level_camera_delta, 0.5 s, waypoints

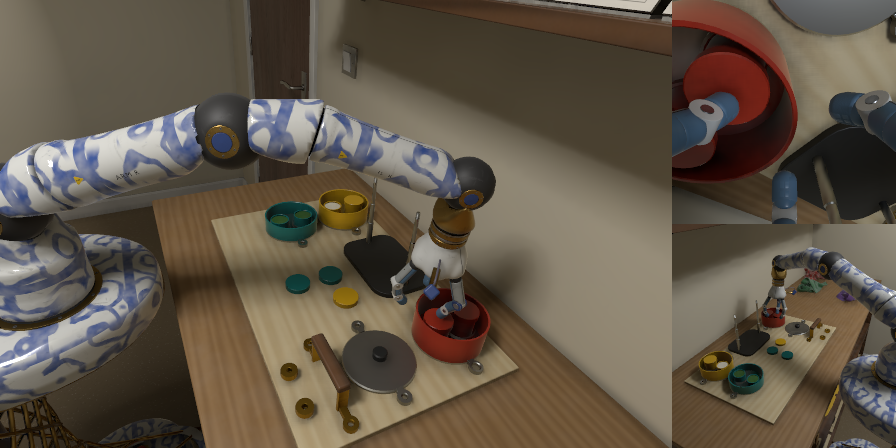R 184 498 543, -4 99 16, -64 -15 75, 64, tips 0 -40 147, 34 20 147, -35 20 147. Base. Camera 589, 3 54 84, 100 -5 0

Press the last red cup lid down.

R500510500500500500499t500500500i500500500m499500500 B500500500
